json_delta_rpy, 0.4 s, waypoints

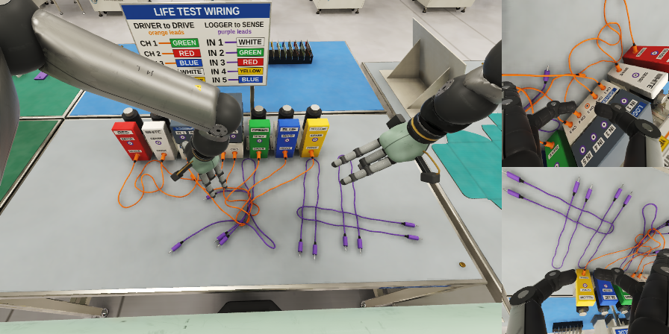R 456 -318 245, 16 16 -97, -28 95 11, 23, tips 0 -21 128, 23 102 130, 0 20 130, -23 103 129. L 544 146 157, 37 34 -86, 61 62 50, 24, tips 0 22 129, 23 -101 131, 0 -20 130, -23 -103 129. Base. Head -2 53. Camera 129 -5 695, 60 -2 -80, -3 -100 0

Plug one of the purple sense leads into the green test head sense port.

{"right": {"position": {"x": -0.1, "y": 0.9, "z": 0.5}, "thumb": {"thumb_x": 0.0, "thumb_y": 0.1, "thumb_z": 0.1}, "index": {"index_x": 0.0, "index_y": 1.0, "index_z": -0.6}, "middle": {"middle_x": 0.0, "middle_y": -0.3, "middle_z": -0.1}, "ring": {"ring_x": 0.0, "ring_y": -0.4, "ring_z": -0.2}}, "left": {"position": {"x": 38.1, "y": -5.4, "z": -53.9}, "rotation": {"roll": -13.9, "pitch": -12.3, "yaw": -8.6}, "thumb": {"thumb_x": 0.0, "thumb_y": 0.3, "thumb_z": 0.0}, "index": {"index_x": 0.0, "index_y": -2.6, "index_z": -2.6}, "middle": {"middle_x": 0.0, "middle_y": 0.1, "middle_z": 0.1}, "ring": {"ring_x": 0.0, "ring_y": 0.5, "ring_z": 0.5}}, "base": {"forward": 0.2, "left": 0.1, "turn_left": 0.0}}
